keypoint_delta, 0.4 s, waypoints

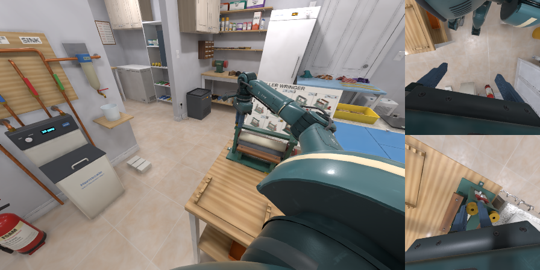R 183 338 596, -1 100 0, -18 0 98, 24. L -241 96 15, 0 100 0, -78 0 -62, 110. Base. Head -39 34. Camera 543, 0 57 82, 100 0 0

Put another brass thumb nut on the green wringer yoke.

R499503500501499509505499490 B501500500
